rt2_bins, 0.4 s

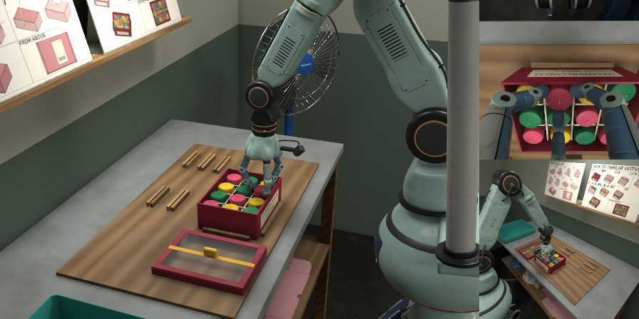R 364 -25 88, -1 0 -100, 51 86 0, 36, tips 0 -25 146, 23 13 146, -25 13 146. Base. Camera -11 1183 776, 31 -85 -44, -94 -34 0

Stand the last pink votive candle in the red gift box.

0 128 128 128 128 128 128 178 128 121 130 137 133 130 119 134 131 128 128 128
